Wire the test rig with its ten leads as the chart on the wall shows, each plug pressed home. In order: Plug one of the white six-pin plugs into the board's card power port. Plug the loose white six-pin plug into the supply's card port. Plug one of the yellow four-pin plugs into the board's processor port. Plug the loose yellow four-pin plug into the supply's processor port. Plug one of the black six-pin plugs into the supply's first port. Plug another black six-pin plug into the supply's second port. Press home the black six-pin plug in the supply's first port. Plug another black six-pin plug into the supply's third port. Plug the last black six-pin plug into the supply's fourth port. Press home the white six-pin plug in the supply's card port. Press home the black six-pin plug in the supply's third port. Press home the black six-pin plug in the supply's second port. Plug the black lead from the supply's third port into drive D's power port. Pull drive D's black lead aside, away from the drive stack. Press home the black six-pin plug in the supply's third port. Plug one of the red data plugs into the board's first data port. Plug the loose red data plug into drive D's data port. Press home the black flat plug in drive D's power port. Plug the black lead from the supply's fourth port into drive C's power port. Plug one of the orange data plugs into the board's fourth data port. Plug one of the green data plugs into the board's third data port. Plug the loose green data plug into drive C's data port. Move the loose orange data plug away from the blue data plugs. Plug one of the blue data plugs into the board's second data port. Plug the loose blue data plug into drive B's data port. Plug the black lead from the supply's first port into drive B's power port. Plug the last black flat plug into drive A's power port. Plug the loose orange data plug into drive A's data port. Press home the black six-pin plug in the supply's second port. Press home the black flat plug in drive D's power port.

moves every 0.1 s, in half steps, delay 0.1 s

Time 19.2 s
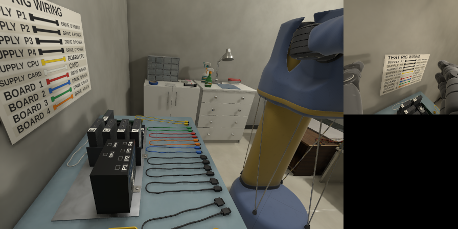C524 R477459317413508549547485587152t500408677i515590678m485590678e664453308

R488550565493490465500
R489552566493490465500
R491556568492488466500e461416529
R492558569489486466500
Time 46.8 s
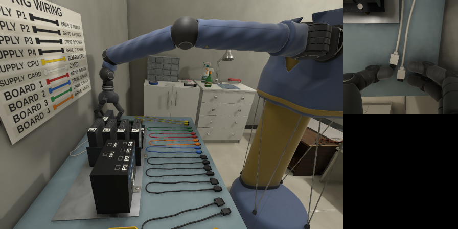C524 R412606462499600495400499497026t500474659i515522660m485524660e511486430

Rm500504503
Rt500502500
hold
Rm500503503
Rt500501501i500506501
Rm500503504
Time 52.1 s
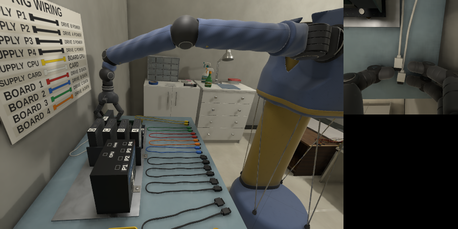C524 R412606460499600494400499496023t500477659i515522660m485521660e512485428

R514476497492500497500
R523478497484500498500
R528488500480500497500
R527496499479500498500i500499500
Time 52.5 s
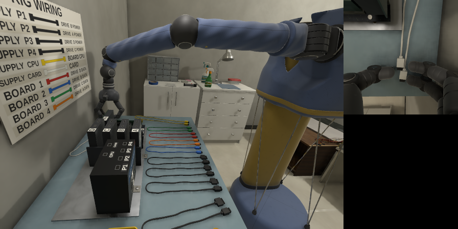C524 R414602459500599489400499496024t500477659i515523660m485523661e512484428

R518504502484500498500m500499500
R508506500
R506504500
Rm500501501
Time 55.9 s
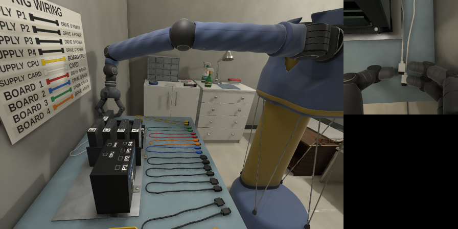C524 R414600456501596472400500499023t500477659i515522660m485522660e511488439

R506514492
R506514497
hold
R506500500
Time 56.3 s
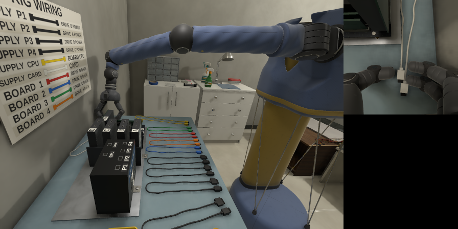C524 R414604454501594466400500499023t500477659i515522660m485522660e511490445

hold
hold
R507498507
R508498514m500501500
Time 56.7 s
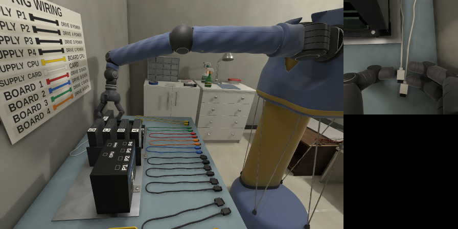C524 R414604454501594466400500499023t500477659i515522660m485522660e511490445

R511498517
R513498519
R514498517
R514498517
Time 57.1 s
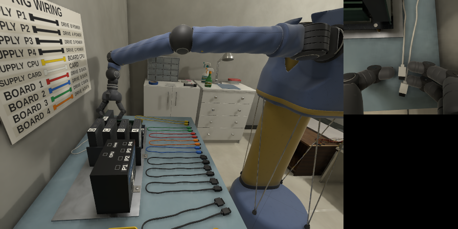C524 R415605458500594466400500499023t500477659i515522660m485522660e511491446

R514496517
R514496517
Rm500500501
R507498502
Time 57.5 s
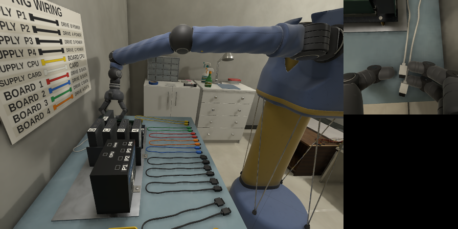C524 R417605462500594466400500499023t500477659i515522660m485522660e511490446

R506498500
hold
hold
hold
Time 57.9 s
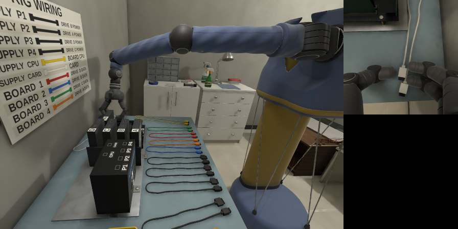C524 R417604462500594466400500499023t500477659i515522660m485522660e511490446

hold
hold
R503492497
R502486493
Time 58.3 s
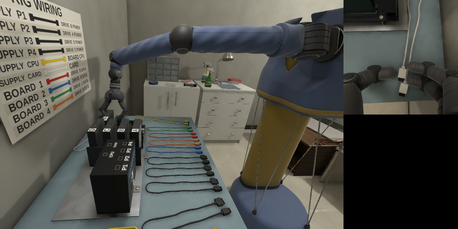C524 R417604462501594466400500499023t500477659i515522660m485522660e511490446

R504488484
R510492482
R516494487
R520496495
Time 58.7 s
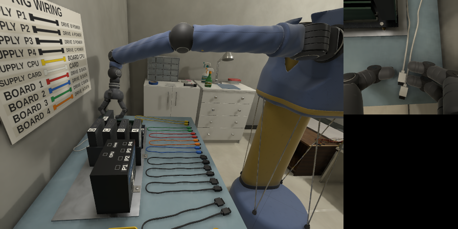C524 R417603459500594466400500499023t500477659i515522660m485522661e511489444

R521498499
R523498500
R520500500m500500499
R520502500
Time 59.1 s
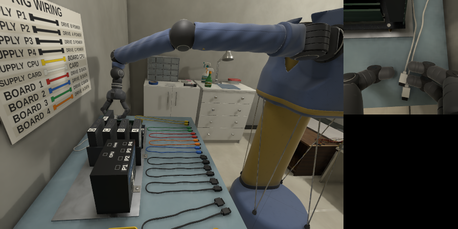C524 R421603459500594466400500499023t500477659i515522660m485523661e511487438

R524504499m500499499
R528502498
R533498496
R533498496m500499501
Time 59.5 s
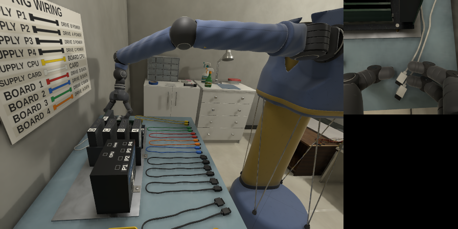C524 R426604459500594466400500499023t500477659i515522660m485522659e511485433

R533498496
R530498496
R520500497
R510500499
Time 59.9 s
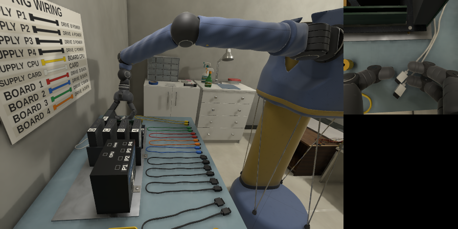C524 R432604458500594466400500499023t500477659i515522660m485522660e512483426

hold
hold
R500488503t500497500i500502500m500502501
R497474503
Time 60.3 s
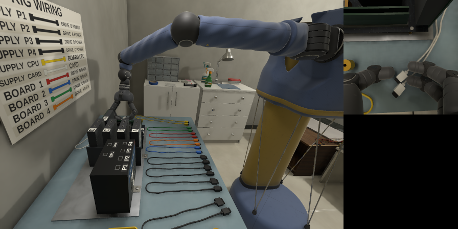C524 R432604458500594466400500499023t500476659i515522660m485522660e512483425

R491470506503502500500t500498500i500502500m500502500e498492516
R479474515513506499500e500486517
R463480528521510499500e498494518
R454486533525510500500e498506521
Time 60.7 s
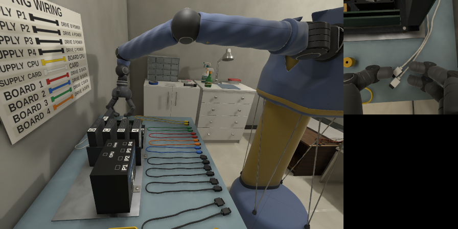C524 R428599460500596472400501502028t500474659i515524660m485524660e512480425

R451488536525512500500
R453488538527512499500
R457488533524510499500
R474490519516506502500
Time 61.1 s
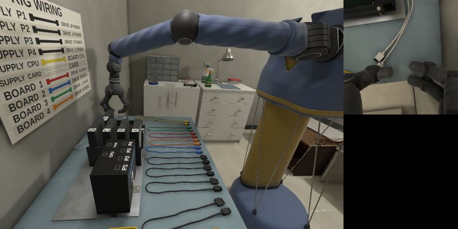C524 R417597469500600490401501511028t500474659i515524660m485524660e512481428

hold
hold
hold
R521496499500514500500
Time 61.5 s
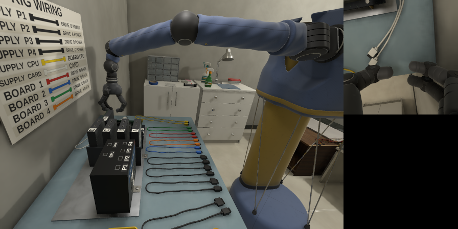C524 R415596470499600495401500513028t500474659i515524660m485524660e512481429

R538498499500528500500
R547496499500534500500
R548496501501534499500
R545496501501534499500
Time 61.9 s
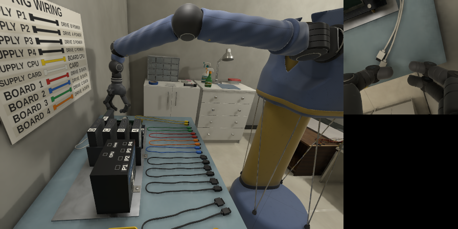C524 R422596470498600495405500532028t500474659i515524660m485524660e513477421

R544498499500534500500
R545498501500534500500
R544498502501532499500
R527496499500518497500
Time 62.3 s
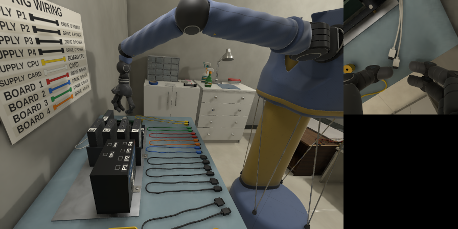C524 R431596470496600495417499556028t500474659i515524660m485524660e515472411

R510496502500506497500
hold
R501498501500500500500
hold
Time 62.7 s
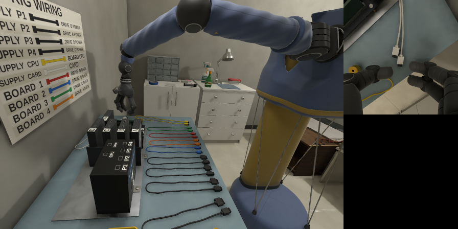C524 R433596470497600496420500560028t500474659i515524660m485524660e516471409

R503500500t500501500i500499500m500499500
R504524501
R504546501
R500542497
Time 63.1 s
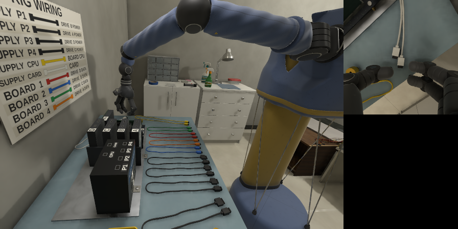C524 R434600470497600496420500560026t500475659i515524660m485524660e516471410

R494524491
R490508484
R488500479
R490500481
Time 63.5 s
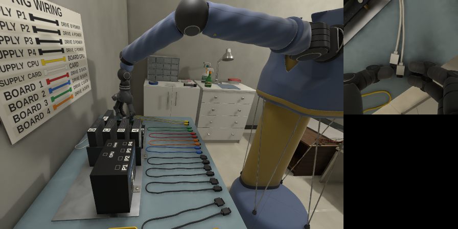C524 R432606467497600496420500560026t500475659i515523660m485524660e515473412

R494502489
hold
R500500500
hold
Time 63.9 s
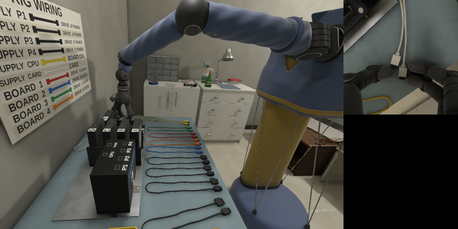C524 R430606465497600496420500560026t500475659i515523660m485523660e515473411

Rm500501501
Rm500502501
R501498499
R497494497
R493492496m500502502
R489494494m500501501
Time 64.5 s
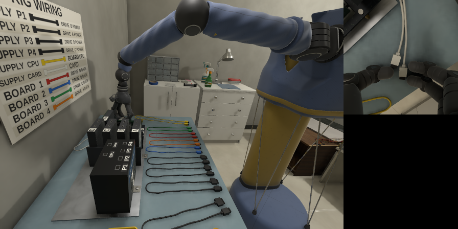C524 R430606465497600496420500560026t500475659i515523660m485524660e515473411

R492498494
R497502497m500499499
R501502499
hold
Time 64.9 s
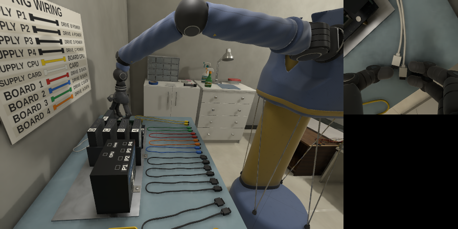C524 R428606464497600496420500560026t500475659i515523660m485524660e515473412

hold
Rm500500501
hold
R501498501
R500496500
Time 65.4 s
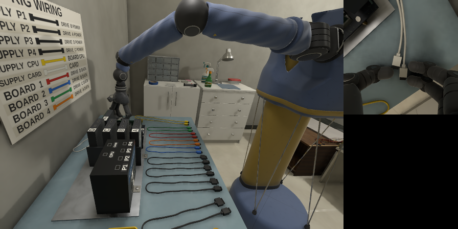C524 R428606464497600496420500560026t500475659i515523660m485523659e515474412

R494492497
R492494494
R490498496
R494500497
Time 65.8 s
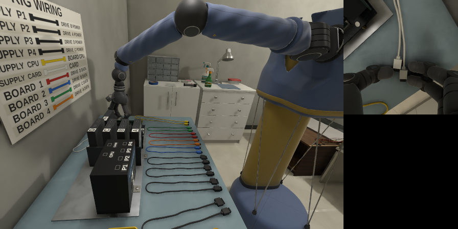C524 R426606463497600496420500560026t500475659i515523660m485523660e515474413

R500502500
hold
hold
R501496501
R497492503m500501501
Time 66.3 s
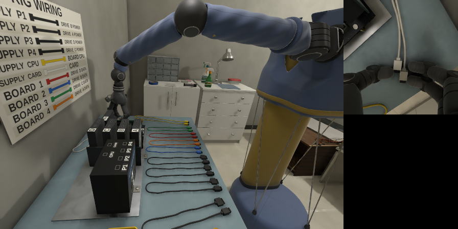C524 R425606462497600496420500560026t500475659i515523660m485523660e514474414

R494494503
R496498504
R497500503
R499502501
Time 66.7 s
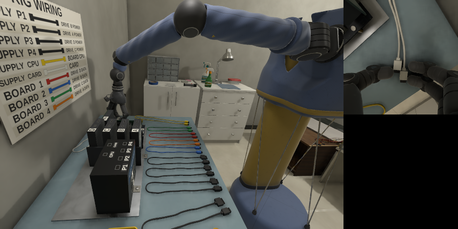C524 R424606463497600496420500560026t500475659i515523660m485524660e514475415

hold
R503500500
Rm500500501
hold
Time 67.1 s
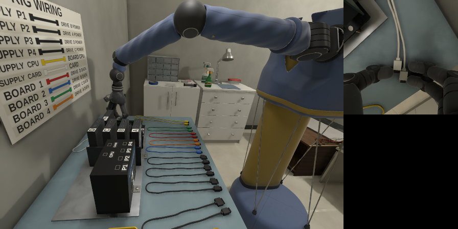C524 R423606463497600496420500560026t500475659i515523660m485524660e514475416

R504500501
R510498507
R514496514500502500500
R511494517500504500500m500501501
R505494517
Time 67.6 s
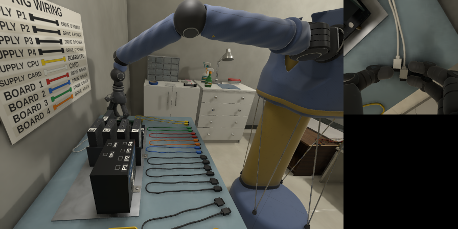C524 R425606464497600496420500560026t500475659i515523660m485523660e514475415

R498496516
R490498513500498500500
R486498511499492501500
R483498511499486501500
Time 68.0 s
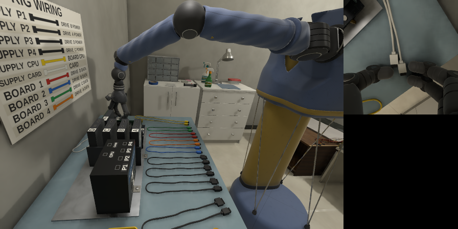C524 R424606467497600496421500561026t500475659i515523660m485524660e513476417

R481498513500482500500
R483496511500482500500
R483496511500482500500
R484496510499484501500
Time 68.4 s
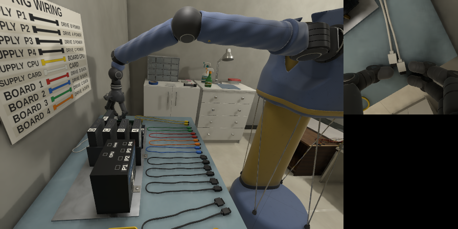C524 R419606469498600496414500551026t500475659i515523660m485524660e512479424

R491498506499490501500
R500498503
hold
hold
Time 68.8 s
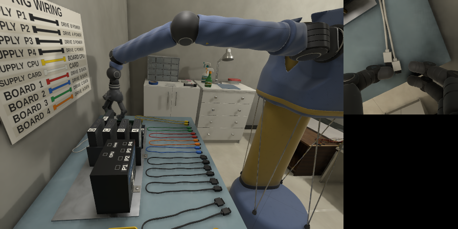C524 R417606471498600495410500544026t500475659i515523660m485524660e512481427

R504496496500488500500
R503496492500476500500
R503498489501472501500
R504498490501474501500
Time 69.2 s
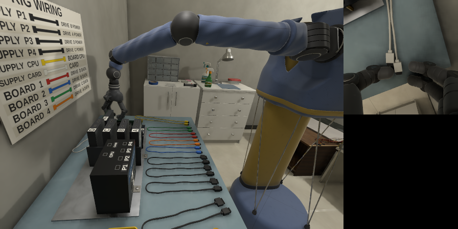C524 R417606469498600495406500534026t500475659i515523660m485524660e512481427

R504498490500478500500
R504500496499484499500
R504500499500492500500
hold
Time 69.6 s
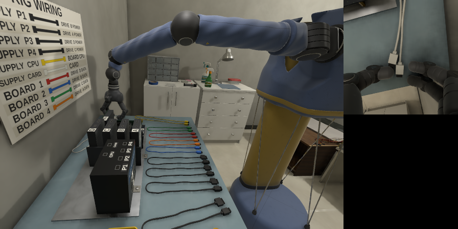C524 R417606468499600495402500519026t500475659i515523660m485524660e512481427

R503498497
hold
Rt500504500i500496500m500496500
Rt500505500i500495500m500495500
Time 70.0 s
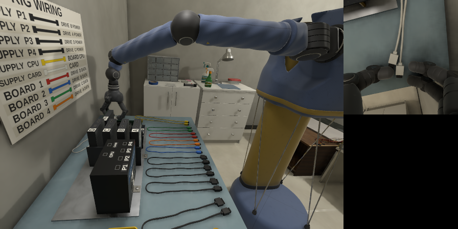C524 R417606468499600495402499519026t500475659i515523660m485524660e512481426

Ri500495500m500495500
Rt500503500i500495500m500495500
Rt500503500i500495500m500496500
Rt500503500i500495500m500496501
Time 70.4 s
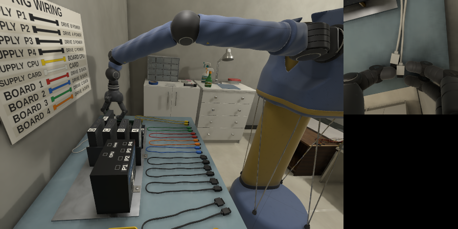C524 R417606468499600495402500519014t500480659i515517660m485517660e512481426

Rt500504500i500499500m500496501
Rt500499499m500495500
Rt500501499i500498499m500499500
Rt500504497i500494497m500497498
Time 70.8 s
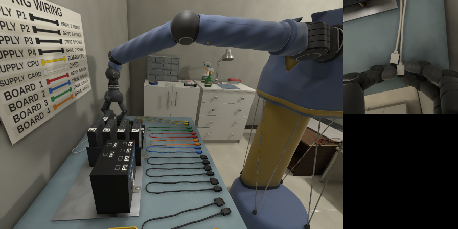C524 R417606468499600495402499519011t500481659i515516661m485514660e512481426

Rt500508496i500492496m500496497
Rt500507497i500495498m500497498
Ri500495498m500496498
hold
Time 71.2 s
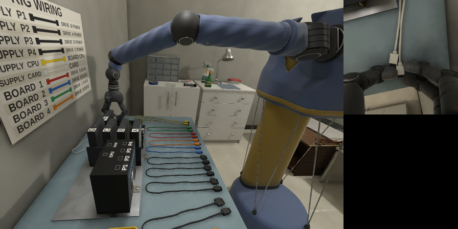C524 R417606468499600495402500519009t500483658i515514660m485513659e512481426

hold
R503492503
R503486506
R505484517
R507486530
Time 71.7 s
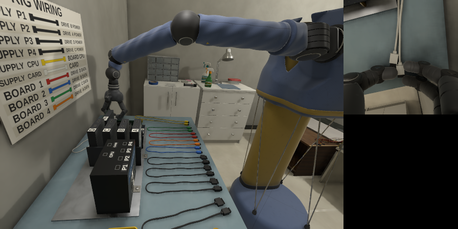C524 R417605468499600495402500519008t500483658i515514660m485513659e512481426

R507488538
R505490534
R504492521
hold
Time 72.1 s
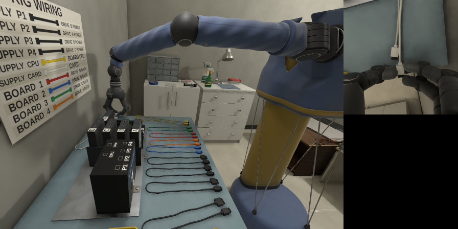C524 R418603475499600495402499519008t500483658i515514660m485513659e511482429

hold
hold
hold
hold
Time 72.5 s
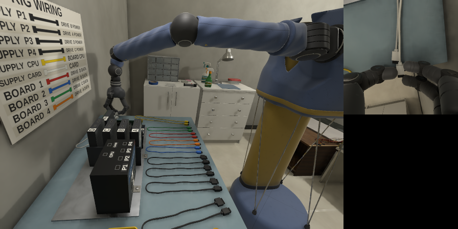C524 R418603476499600495402500519008t500483658i515514660m485513659e511482430

R504454496500512500500
R504412490500524500500
R506392486500530500500i500494497
R507398487499530499500t500507496i500493497m500495497
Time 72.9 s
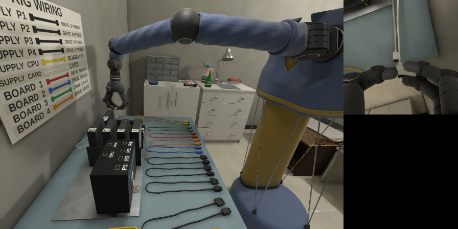C524 R418591474498600495405499530008t500483658i515514660m485513659e512480425

R506418486499526499500t500508496m500494497
R504438487499522499500e500486506
R504446484499520499500t500509496i500492497m500493497e500476508
R506446480499522499500t500508496i500493497m500494498e503468503
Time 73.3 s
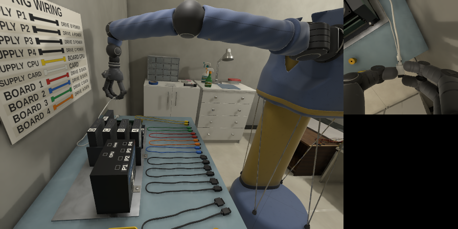C524 R418574471497600496412499548008t500483658i515514660m485513659e513475419

R507440470500530500500t500506497i500494497m500496498e504466490
R506436458500536500500m500495498e510458479
R508446448500538500500t500507496i500493496m500494497e512446480
R509456444501538499500t500508496e516436482
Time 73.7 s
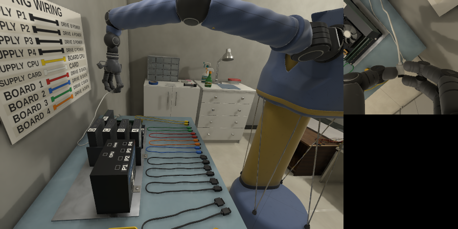C524 R419562464496600496426500567008t500483658i515514660m485513660e516464413

R509462444501538499500i500492496e519436482
R509468441500538500500m500493497e517450480
R509476438500538500500e516466476
R509480435500538500500
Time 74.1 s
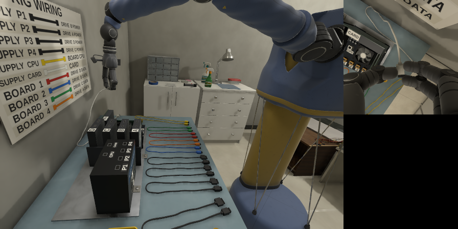C524 R421556451495600497448500586008t500483658i515513660m485513660e521449405

R509480435500538500500
R509482435500538500500
R509482435500538500500
R511484436500538500500
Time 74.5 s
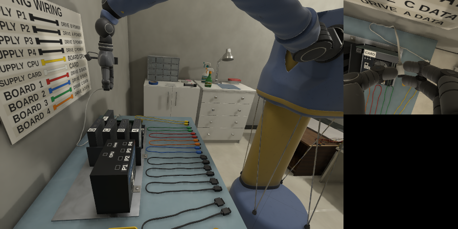C524 R422552436495600499475500597008t500483659i515513660m485513660e526442397

R509486435500536500500
R508488436500536500500
R506490435500538500500
R508490434500538500500
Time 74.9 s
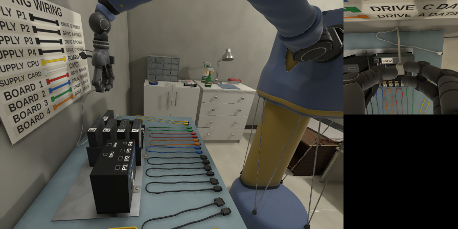C524 R423550422494600500503500600008t500483659i515513660m485513660e531436389

R508492434500538500500
R508494434500538500500e507486499
R509496435500538500500e504488501
R508498434499538501500e501496499
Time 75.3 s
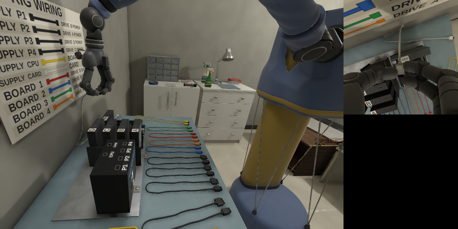C524 R425550407495600502532499595008t500483659i515513660m485513660e536431385

R506500432499538501500
R506502432500538500500
R508502434500538500500
R508504434499538501500
